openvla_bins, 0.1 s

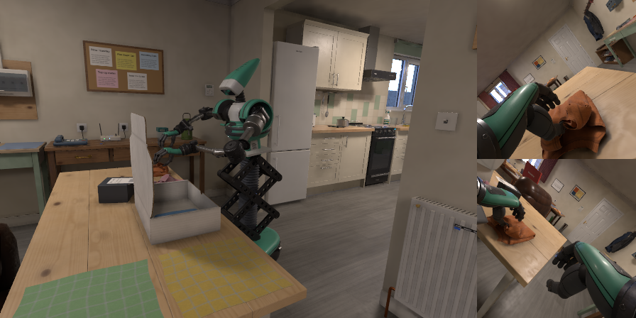R -476 -74 1725, -27 96 -8, -62 -24 -75, 33, tips 15 23 124, 21 71 125, 4 71 125, -13 72 121, -28 73 109. L -449 26 1498, -57 82 -12, 68 54 49, 37, tips 15 -21 124, 21 -73 125, 4 -72 125, -12 -72 122, -28 -74 109. Base. Camera 1205, 3 -98 -21

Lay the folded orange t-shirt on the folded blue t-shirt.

128 128 128 128 128 128 88 128 128 128 128 128 128 128 128 128 128 128 128 128 128 128 128 127 128 128 128 128 96 128 128 128 128 128 128 128 128 128 128 128 128 128 128 128 128 128 128
